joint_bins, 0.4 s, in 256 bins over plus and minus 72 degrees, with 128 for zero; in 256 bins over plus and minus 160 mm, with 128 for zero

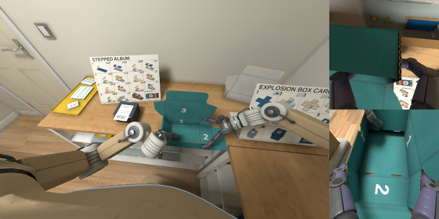R joints 65 35 -80 73 -55 28 117, 410 -119 51, -11 77 -63, 99 14 0, 126, tips 0 -80 143, 0 81 143. L joints 22 7 -49 110 -68 -97 38, 373 72 27, 61 -3 -80, -14 98 -15, 35, tips 0 28 129, 0 -24 129. Torso joints 509. Base. Head 12 50. Camera 95 14 574, 63 13 -77, 21 -98 0

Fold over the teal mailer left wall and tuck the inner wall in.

128 128 128 129 128 128 128 255 128 107 112 128 148 114 129 124 124 120 129 120 125 37 128 123 127 128 133 126 128 128 128 128 128 128
